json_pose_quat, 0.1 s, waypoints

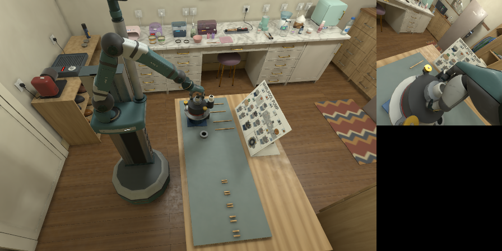R -22 541 1088, 0 0 -100, -12 99 0, 35, tips 16 12 124, 13 79 125, 6 44 70. Base. Camera 852 393 1921, -62 6 -78, 11 99 0
{"arm": {"position": [-0.022, 0.541, 1.088], "rotation": [0.000, -0.062, 0.998, 0.002], "gripper": 0.035, "thumb": [0.016, 0.012, 0.124], "index": [0.013, 0.079, 0.125], "middle": [0.006, 0.044, 0.070]}, "base": [0.000, 0.000, 0.000]}

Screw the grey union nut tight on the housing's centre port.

{"arm": {"position": [-0.022, 0.542, 1.089], "rotation": [0.000, -0.058, 0.998, -0.002], "gripper": 0.038, "thumb": [0.007, 0.010, 0.124], "index": [0.022, 0.081, 0.125], "middle": [0.006, 0.044, 0.069]}}
